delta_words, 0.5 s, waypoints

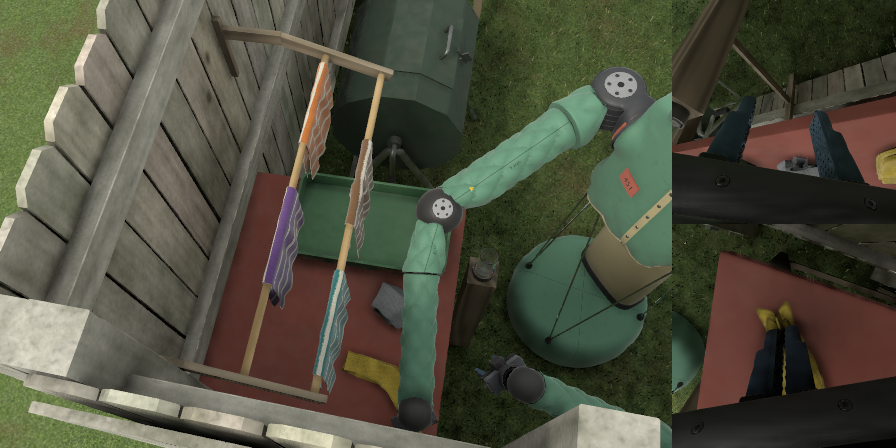R 66 1803 199, 1 100 -3, -94 0 -33, 5. L 275 1765 351, -28 87 40, -82 0 -57, 49. Base. Camera 1820, -7 91 41, 100 8 0

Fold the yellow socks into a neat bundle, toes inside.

R left 10 up 38 away 22 tipnear 16 ccw 2 tipright 6 close 5 L away 1 B500500500
